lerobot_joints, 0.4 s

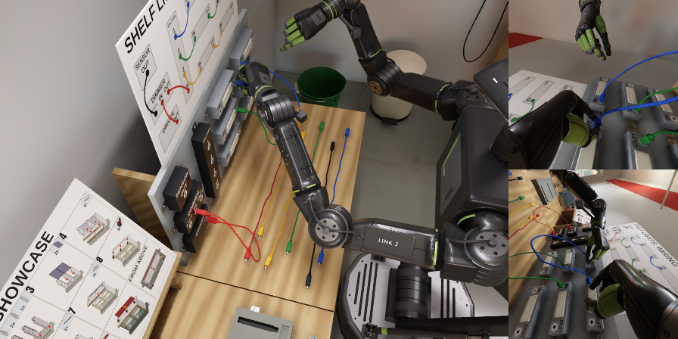R joints 62 36 4 85 79 -90 -70, 585 -314 321, 74 17 -65, 11 92 37, 7, tips 15 31 124, 15 63 125, 6 43 75, -10 40 66, -22 39 59. L joints 79 0 -47 65 57 -42 -40, 669 -144 309, 75 -30 -59, -4 87 -49, 1, tips 12 -35 124, 17 -57 126, 7 -45 62, -10 -44 56, -22 -42 51. Torso joints 344. Base. Camera 362 670 1066, 20 -56 -80, -96 -28 -5
{"right_j1.pos": 61.7, "right_j2.pos": 35.6, "right_j3.pos": 3.7, "right_j4.pos": 85.3, "right_j5.pos": 79.3, "right_j6.pos": -89.8, "right_j7.pos": -70.1, "right_grip.pos": 8, "right_thumb_x.pos": 14.7, "right_thumb_y.pos": 30.6, "right_thumb_z.pos": 124.1, "right_index_x.pos": 15.4, "right_index_y.pos": 62.8, "right_index_z.pos": 125.3, "right_middle_x.pos": 6.2, "right_middle_y.pos": 43.4, "right_middle_z.pos": 74.7, "right_ring_x.pos": -9.8, "right_ring_y.pos": 40.2, "right_ring_z.pos": 66.3, "right_little_x.pos": -21.6, "right_little_y.pos": 38.9, "right_little_z.pos": 59.2, "left_j1.pos": 79.5, "left_j2.pos": -0.4, "left_j3.pos": -47.0, "left_j4.pos": 64.8, "left_j5.pos": 56.7, "left_j6.pos": -41.9, "left_j7.pos": -39.7, "left_grip.pos": 1, "left_thumb_x.pos": 12.4, "left_thumb_y.pos": -34.7, "left_thumb_z.pos": 123.9, "left_index_x.pos": 16.7, "left_index_y.pos": -56.9, "left_index_z.pos": 125.5, "left_middle_x.pos": 6.6, "left_middle_y.pos": -45.4, "left_middle_z.pos": 62.0, "left_ring_x.pos": -9.9, "left_ring_y.pos": -43.6, "left_ring_z.pos": 55.6, "left_little_x.pos": -22.0, "left_little_y.pos": -42.1, "left_little_z.pos": 50.6, "t1.pos": 344.4, "forward.pos": 0.0, "left.pos": 0.0, "turn_left.pos": 0.0}

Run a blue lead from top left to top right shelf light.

{"right_j1.pos": 61.7, "right_j2.pos": 35.6, "right_j3.pos": 3.7, "right_j4.pos": 85.3, "right_j5.pos": 79.3, "right_j6.pos": -89.7, "right_j7.pos": -70.1, "right_grip.pos": 8, "right_thumb_x.pos": 14.5, "right_thumb_y.pos": 30.9, "right_thumb_z.pos": 124.3, "right_index_x.pos": 14.9, "right_index_y.pos": 63.4, "right_index_z.pos": 125.5, "right_middle_x.pos": 6.1, "right_middle_y.pos": 43.3, "right_middle_z.pos": 74.7, "right_ring_x.pos": -9.8, "right_ring_y.pos": 40.2, "right_ring_z.pos": 66.5, "right_little_x.pos": -20.9, "right_little_y.pos": 39.5, "right_little_z.pos": 59.3, "left_j1.pos": 79.5, "left_j2.pos": -0.3, "left_j3.pos": -47.0, "left_j4.pos": 65.2, "left_j5.pos": 56.5, "left_j6.pos": -42.1, "left_j7.pos": -39.3, "left_grip.pos": 0, "left_thumb_x.pos": 16.5, "left_thumb_y.pos": -49.7, "left_thumb_z.pos": 119.0, "left_index_x.pos": 18.7, "left_index_y.pos": -42.9, "left_index_z.pos": 120.5, "left_middle_x.pos": 6.5, "left_middle_y.pos": -45.4, "left_middle_z.pos": 61.9, "left_ring_x.pos": -10.0, "left_ring_y.pos": -43.6, "left_ring_z.pos": 54.7, "left_little_x.pos": -21.4, "left_little_y.pos": -41.3, "left_little_z.pos": 51.1, "t1.pos": 344.4, "forward.pos": -0.1, "left.pos": 0.0, "turn_left.pos": 0.0}
